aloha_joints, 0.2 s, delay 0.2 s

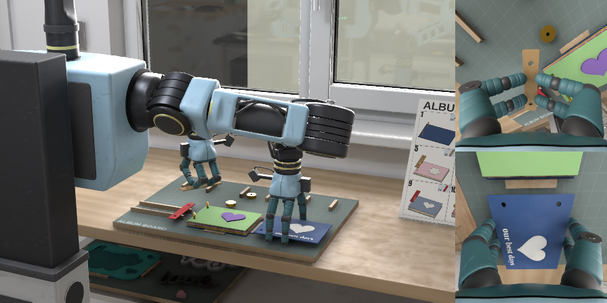R joints 37 84 -59 122 -106 74 -142, 362 -349 833, 0 0 -100, 100 0 0, 107, tips 19 -62 132, 19 62 132, -19 62 132, -19 -61 132. L joints 71 -4 -84 74 -111 92 -52, 426 -103 866, 0 0 -100, -62 -79 0, 10, tips 19 13 109, 19 -13 109, -19 -13 109, -19 13 109. Torso joints 686. Base. Camera -1130 -885 1513, 87 40 -30, 41 -91 -1
[1.234, -0.072, -1.460, 1.290, -1.935, 1.599, -0.901, 0.09, 0.019, 0.013, 0.109, 0.019, -0.013, 0.109, -0.019, -0.013, 0.109, -0.019, 0.013, 0.109, 0.654, 1.469, -1.025, 2.123, -1.844, 1.299, -2.476, 0.96, 0.019, -0.062, 0.132, 0.019, 0.062, 0.132, -0.019, 0.062, 0.132, -0.019, -0.061, 0.132, 0.686, 0.000, 0.000, 0.000]

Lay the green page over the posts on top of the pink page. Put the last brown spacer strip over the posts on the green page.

[1.125, -0.142, -1.435, 1.397, -2.041, 1.670, -0.110, 0.00, 0.019, 0.010, 0.108, 0.019, -0.010, 0.107, -0.019, -0.009, 0.107, -0.019, 0.009, 0.107, 0.655, 1.469, -1.024, 2.124, -1.843, 1.301, -2.475, 0.83, 0.019, -0.057, 0.133, 0.019, 0.054, 0.134, -0.019, 0.054, 0.134, -0.019, -0.053, 0.134, 0.685, 0.000, 0.000, 0.000]
